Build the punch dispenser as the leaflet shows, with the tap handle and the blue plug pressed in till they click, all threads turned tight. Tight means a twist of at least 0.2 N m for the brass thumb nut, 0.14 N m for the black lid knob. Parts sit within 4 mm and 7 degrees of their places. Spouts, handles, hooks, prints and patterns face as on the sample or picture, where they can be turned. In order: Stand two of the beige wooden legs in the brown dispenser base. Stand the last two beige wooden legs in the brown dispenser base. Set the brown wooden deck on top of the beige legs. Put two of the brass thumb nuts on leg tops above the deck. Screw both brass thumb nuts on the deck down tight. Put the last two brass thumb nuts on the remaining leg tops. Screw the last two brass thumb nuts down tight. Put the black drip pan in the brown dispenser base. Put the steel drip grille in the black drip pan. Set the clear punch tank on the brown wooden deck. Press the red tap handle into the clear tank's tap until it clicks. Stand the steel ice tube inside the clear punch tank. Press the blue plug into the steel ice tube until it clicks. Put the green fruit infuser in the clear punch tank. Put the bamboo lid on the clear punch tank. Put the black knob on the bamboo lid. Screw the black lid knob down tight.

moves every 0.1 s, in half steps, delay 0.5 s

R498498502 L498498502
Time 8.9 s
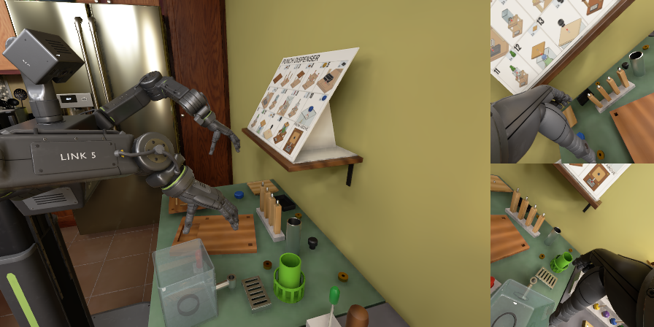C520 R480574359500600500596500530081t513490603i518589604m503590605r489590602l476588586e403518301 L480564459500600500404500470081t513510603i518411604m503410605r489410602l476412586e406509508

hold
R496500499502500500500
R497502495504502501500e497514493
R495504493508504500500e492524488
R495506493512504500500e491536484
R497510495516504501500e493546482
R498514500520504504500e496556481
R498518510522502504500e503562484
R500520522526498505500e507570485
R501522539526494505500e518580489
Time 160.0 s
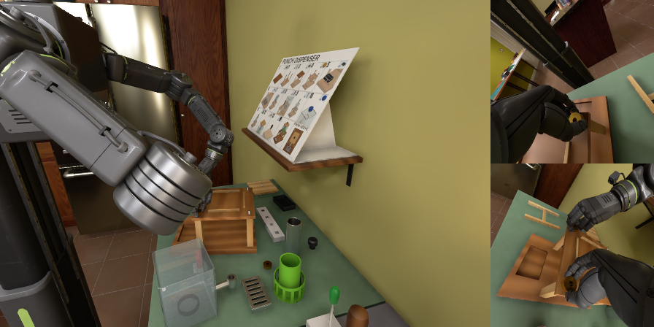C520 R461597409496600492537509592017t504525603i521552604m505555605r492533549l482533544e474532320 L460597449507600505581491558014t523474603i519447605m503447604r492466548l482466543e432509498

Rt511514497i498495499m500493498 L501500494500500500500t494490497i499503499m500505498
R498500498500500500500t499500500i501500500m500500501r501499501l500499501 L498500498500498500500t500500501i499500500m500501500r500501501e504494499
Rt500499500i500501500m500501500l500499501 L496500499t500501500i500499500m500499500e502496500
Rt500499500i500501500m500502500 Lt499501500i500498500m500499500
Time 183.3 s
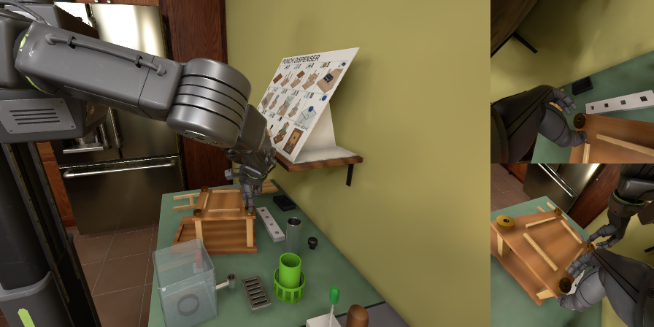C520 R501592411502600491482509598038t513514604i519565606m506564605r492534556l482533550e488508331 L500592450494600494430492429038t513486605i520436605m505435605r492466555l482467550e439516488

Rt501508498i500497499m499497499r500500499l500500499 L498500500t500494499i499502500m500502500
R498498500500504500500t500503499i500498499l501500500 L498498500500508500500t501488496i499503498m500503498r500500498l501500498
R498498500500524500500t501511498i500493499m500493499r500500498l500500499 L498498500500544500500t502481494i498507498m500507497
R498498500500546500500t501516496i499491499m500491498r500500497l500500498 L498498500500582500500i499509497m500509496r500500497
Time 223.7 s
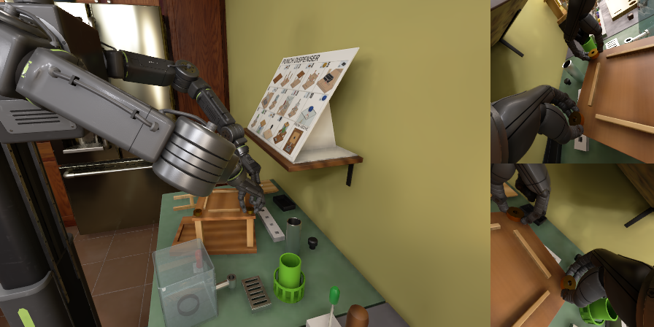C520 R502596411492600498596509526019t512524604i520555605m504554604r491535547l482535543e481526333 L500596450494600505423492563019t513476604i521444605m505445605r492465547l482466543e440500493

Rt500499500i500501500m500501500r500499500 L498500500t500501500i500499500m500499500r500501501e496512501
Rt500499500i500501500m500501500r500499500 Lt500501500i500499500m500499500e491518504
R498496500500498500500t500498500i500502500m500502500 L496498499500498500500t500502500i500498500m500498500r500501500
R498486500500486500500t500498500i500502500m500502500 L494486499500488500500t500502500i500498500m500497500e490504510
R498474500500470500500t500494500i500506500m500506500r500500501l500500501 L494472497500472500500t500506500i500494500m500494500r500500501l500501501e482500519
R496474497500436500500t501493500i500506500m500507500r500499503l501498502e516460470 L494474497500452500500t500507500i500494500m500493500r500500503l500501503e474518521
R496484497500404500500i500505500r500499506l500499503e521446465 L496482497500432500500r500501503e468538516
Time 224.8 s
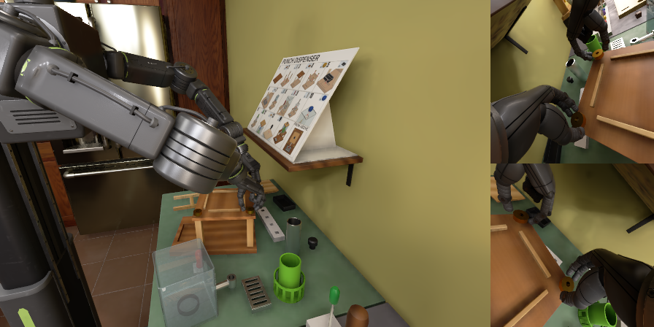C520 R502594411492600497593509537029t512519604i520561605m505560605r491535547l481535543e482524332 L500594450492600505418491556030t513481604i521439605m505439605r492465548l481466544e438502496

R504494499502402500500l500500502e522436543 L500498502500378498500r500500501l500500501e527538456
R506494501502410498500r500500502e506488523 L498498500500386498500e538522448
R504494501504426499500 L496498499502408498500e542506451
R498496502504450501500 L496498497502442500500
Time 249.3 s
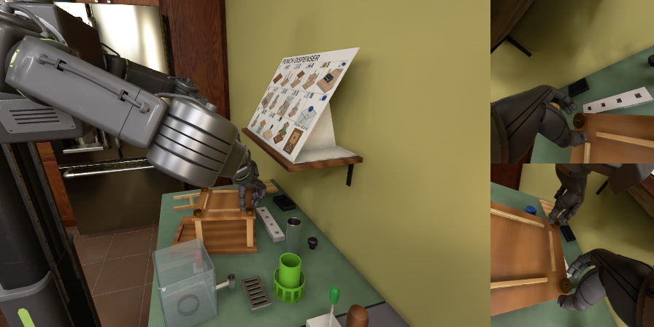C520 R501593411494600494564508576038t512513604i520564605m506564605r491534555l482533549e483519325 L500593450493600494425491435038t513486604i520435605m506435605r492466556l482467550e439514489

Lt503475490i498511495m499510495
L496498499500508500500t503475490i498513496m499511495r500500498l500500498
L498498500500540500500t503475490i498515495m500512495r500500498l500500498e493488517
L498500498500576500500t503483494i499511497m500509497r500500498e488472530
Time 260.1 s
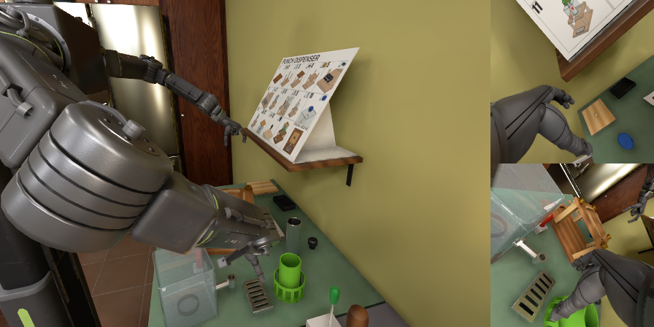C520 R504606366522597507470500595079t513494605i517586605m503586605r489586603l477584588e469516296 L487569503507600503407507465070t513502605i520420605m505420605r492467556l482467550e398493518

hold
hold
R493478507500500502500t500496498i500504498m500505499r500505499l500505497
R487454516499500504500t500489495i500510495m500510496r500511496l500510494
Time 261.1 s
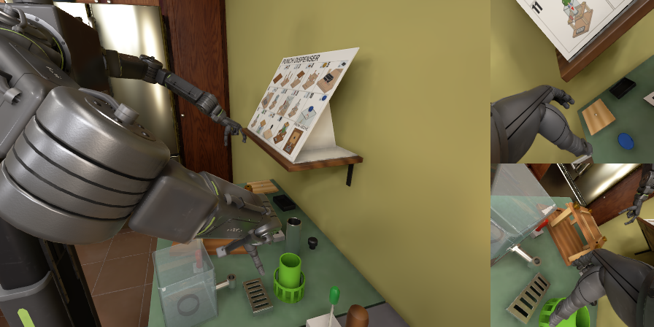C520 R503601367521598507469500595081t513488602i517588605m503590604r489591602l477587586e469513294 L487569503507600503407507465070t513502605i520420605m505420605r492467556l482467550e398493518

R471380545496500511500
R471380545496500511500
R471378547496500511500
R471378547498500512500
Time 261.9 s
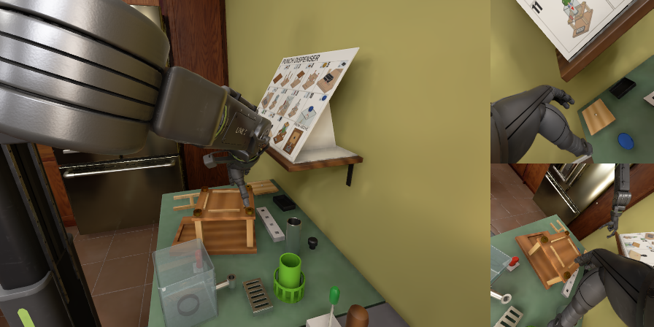C520 R495563382510599503470500595081t513482599i517596601m503598601r489598598l476595580e474496294 L487569503507600503407507465070t513502605i520420605m505420605r492467556l482467550e398493518

R487452516
hold
hold
hold
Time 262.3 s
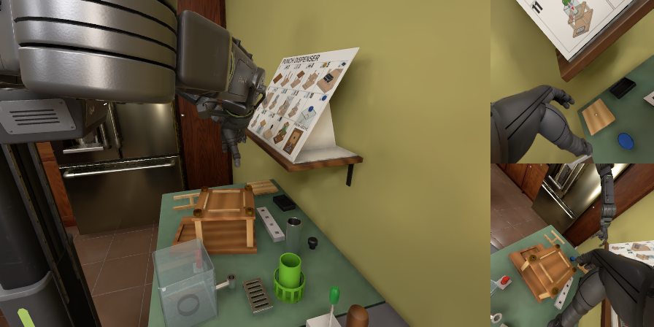C520 R490543390504600501471500596081t513482599i517596601m503598601r489598598l476595580e477490297 L487569503507600503407507465070t513502605i520420605m505420605r492467556l482467550e398493518

hold
hold
R498502500e501504504 L498502500e504502499
R498510500e501512504 L498508500e504510499
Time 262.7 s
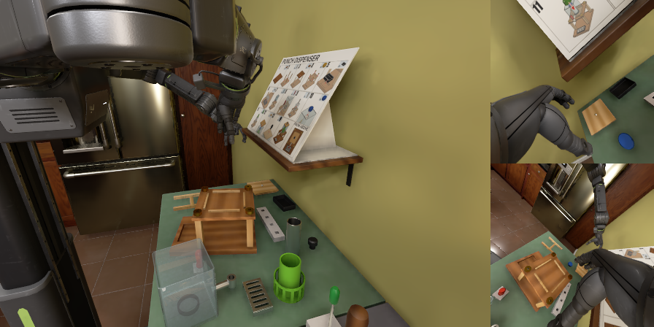C520 R488533394500600500471500596081t513482599i517596601m503598601r489598598l476595580e479485300 L487569504507600503407507465070t513502605i520420605m505420605r492467556l482467550e398493518

R498522500e501524504 L498520498e504522499
R498534498e502536502 L498532498e502536500
R498548498e502548502 L498548498e502548500
R498560498e502558502 L498560500e504560499
R498568500e502564502 L498568498e506564499
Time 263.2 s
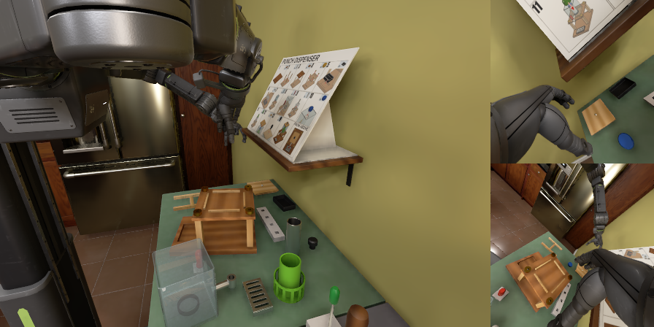C520 R488533394500600500471500596081t513482599i517596601m503598601r489598598l476595580e479485300 L487569503507600503407507465070t513502605i520420605m505420605r492467556l482467550e398493518

R496566499e502564502 L498566498e504564499
R496564497e502562502 L498562498e504562499
R496556497e502556502 L498554500e504556499
R498548498e502550502 L498546500e502550500
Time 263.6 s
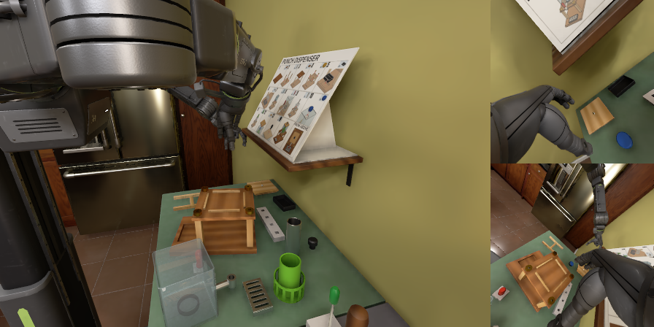C520 R488539394500600500471500596081t513482599i517596601m503598601r489598598l476595580e479490300 L487574503507600502407507465070t513502605i520420605m505420605r492467556l482467550e398498518

R498550498e502552502 L498550500e504552499
R498546500i500502498e502550502 L498548498e504548499
R498544500e502546502 L498544498e504544499
R498538500e502540502 L498538498e502540500
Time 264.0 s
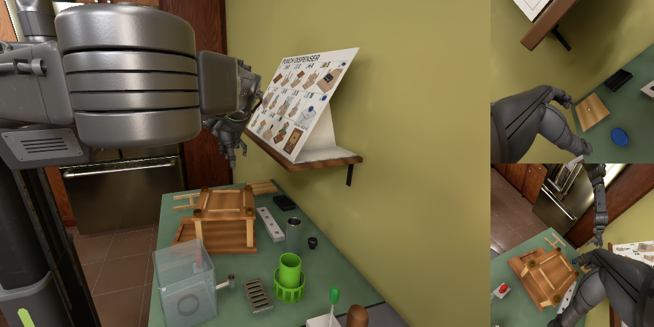C520 R488550394500600500471500596081t513482599i517597601m503598601r489598598l476595580e479500300 L487585503507600502407507465070t513502605i520420605m505420605r492467556l482467550e399508518

R498542498e502546502 L498542500e502546500
R498550498i501503498e502552502 L496548499e502552500
R498556498e502558502 L496554499e502556500
R498556498e502558502 L498554498e502558500
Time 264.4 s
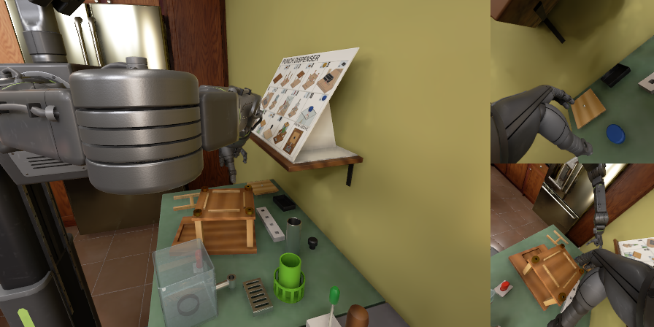C520 R488558394500600500471500596081t513482599i517597601m503598601r489598598l476595580e479509300 L487594503507600502407507465070t513502605i520420605m505420605r492467556l482467550e399517518

R498556500e502560502 L498556498e504560499
R496556499e502558502 L498554498e504558499
R496552499e502554502 L498552500e504556499
R498544498e502550502 L498544500e502550500
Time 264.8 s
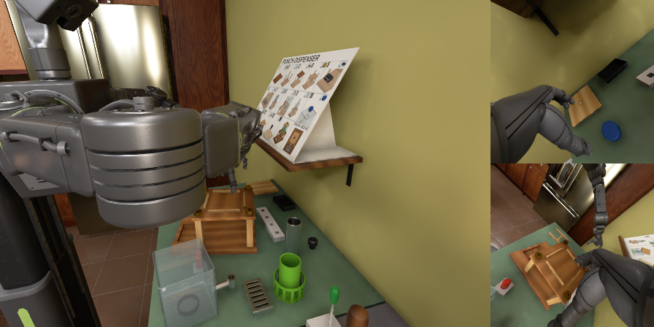C520 R488566394500600500470500596081t513482599i517596601m503598601r489598598l476595580e479517300 L487601503507600503407507465070t513502605i520420605m505420605r492467556l482467550e399525518

R498532498e502542502 L498532500e498542502
R498518498 L498518498
hold
hold
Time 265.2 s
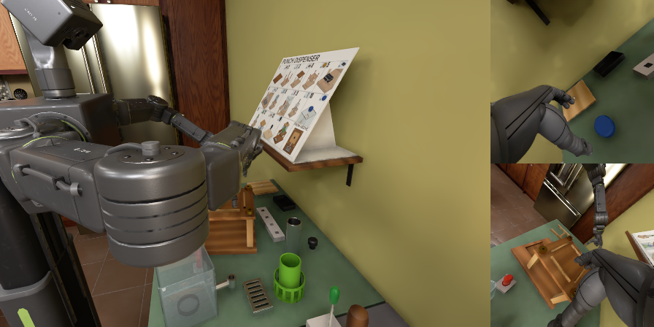C520 R488576394500600500471500596081t513482599i518596601m503598601r489598598l476595580e479526300 L487611503507600503407507465070t513502605i520420605m505420605r492467556l482467550e399534518

hold
L520502490498500500500
Ri500503498 L545506480494500497500
Ri500503498 L576510466493500497500
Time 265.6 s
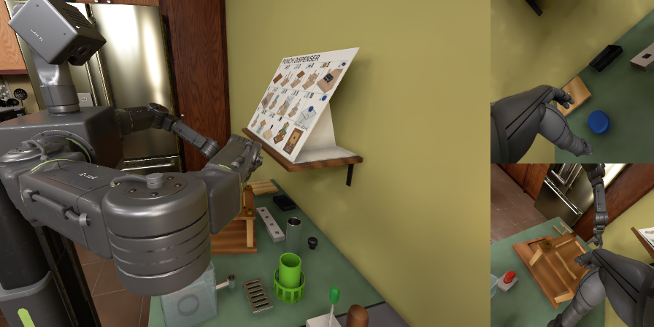C520 R488582394500600500471500596081t513482599i518596601m503598601r489598598l476595580e479533300 L487617503507600502407507465070t513502605i520420605m505420605r492467556l482467550e398541518

Ri500503498 L598512456489500496500
L614514448489502496500
L618514445487502493500e612516448
L621514444487500493500
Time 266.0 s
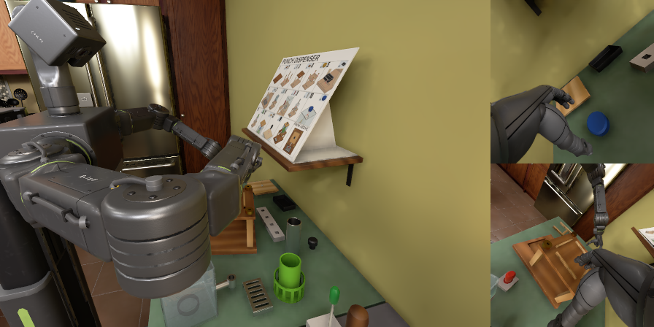C520 R488582394500600500471500596081t513482599i518596601m503598601r489598598l476595580e479534300 L488618503507600502407507465070t513502605i520420605m505420605r492467556l482467550e399542518

L621512444487500493500
L620512446487500493500
L618512447487500493500
L600510454489500494500
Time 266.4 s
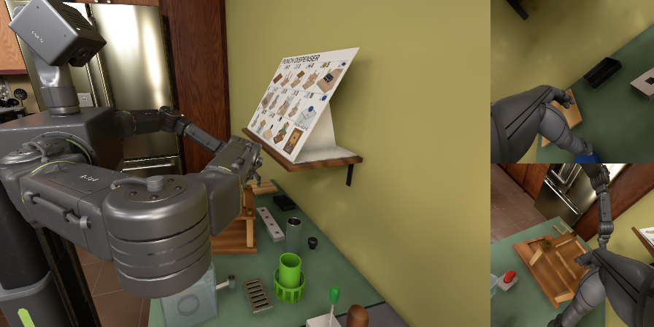C520 R488582394500600500471500596081t513482599i518596601m503598601r489598598l476595580e479534300 L505620495509600496407506465070t513502605i520420605m505420605r492467556l482467550e413544513

L578508464493500495500
L547504478497500495500
L522500490499500496500
hold
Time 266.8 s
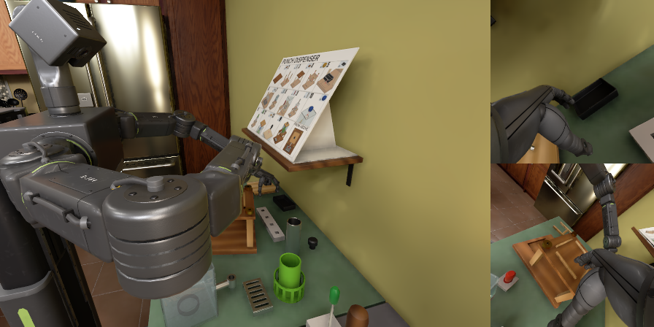C520 R488582393500600500471500596081t513482599i518596601m503598601r489598598l476595580e479534300 L525623486511599488407506464070t513502605i520420605m505420605r492467556l482467550e430547503

hold
Ri500503498
Ri500503498
Ri500503498
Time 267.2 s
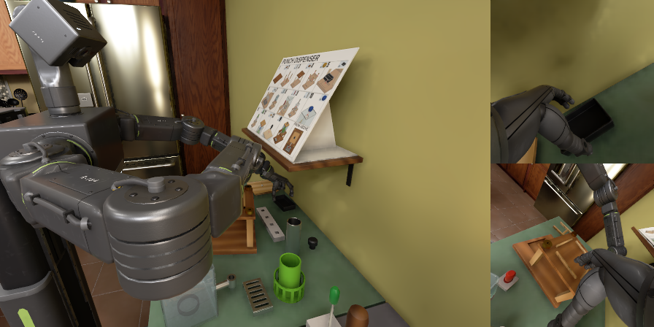C520 R488582393500600500471500596081t513482599i518596601m503598601r489598598l476595580e479534300 L538624480513598483407506464070t513502605i520420605m505420605r492467556l482467550e442552491

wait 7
L494518499
L492534499
L492534499
hold
hold
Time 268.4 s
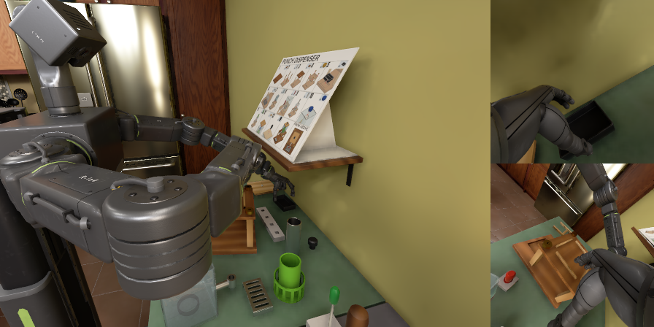C520 R488582393500600500471500596081t513482599i518596601m503598601r489598598l476595580e479534300 L539624480514598483407507464070t513502605i520420605m505420605r492467556l482467550e442552490

Ri500503498
Ri500503498
Ri500503498
L498498500t500495500i500505500m500505500
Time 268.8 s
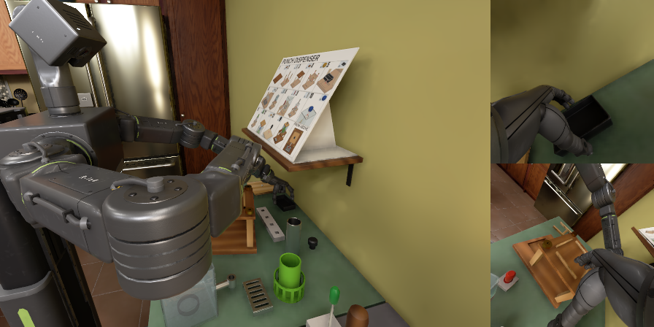C520 R488582393500600500471500596081t513482599i518596601m503598601r489598598l476595580e479534300 L538629480514598483407507464070t513502605i520420605m505420605r492467556l482467550e442555489

hold
L500498498m500505500
Lt500496500i500505500m500505500
Lt500496500i500505500m500505500
L496498499t500496500m500505500
Lt500497500i500501500m500501500
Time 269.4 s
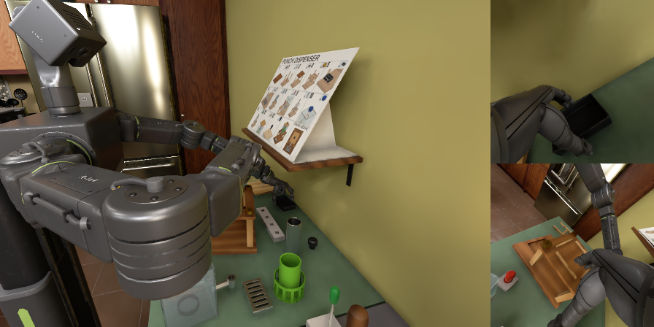C520 R488582393500600500471500596081t513482599i517596601m503598601r489598598l476595580e479534300 L538629480514598483407507464069t513501605i520420605m505420605r492467556l482467550e443556488

Lt500490500i500503500m500503499r500500498l501500499
L494496499t500484500i500506500m500505499l501500498e502492498
L485482495t501484500m500507499r500500497
L469466490t501484499i499508500m500509499l501500498
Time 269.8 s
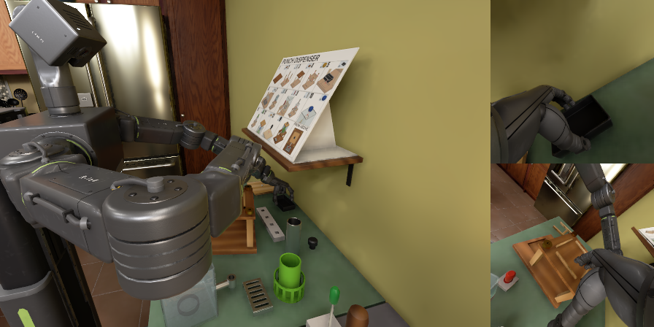C520 R488582393500600500471500596081t513482599i517596601m503598601r489598598l476595580e479534300 L539629480514598483407507464058t513497605i520427605m505427605r492467556l482467550e443556488

L444452483i499509500r500500498l500500498
Ri500503498 L421442477r500500498
Ri500503498 L406436472r500500498l500500498
Ri500503498 L402436469e435460563
L413444473i500507500m500508499r500500498l500499498
